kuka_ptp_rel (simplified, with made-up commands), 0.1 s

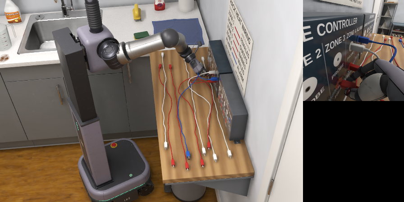R joints 113 26 34 97 68 84 21, 553 -258 51, 64 -27 -72, -39 -92 -1, 0, tips 8 31 104, 16 50 106, 5 38 53, -9 36 47. Torso joints 845. Base. Camera -377 -1566 1328, 30 67 -68, 89 -45 -5

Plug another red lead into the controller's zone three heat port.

PTP_REL {A1 -0.52, A2 0.06, A3 0.81, A4 -1.63, A5 1.35, A6 -0.22, A7 0.04}
GRIP(0.0)
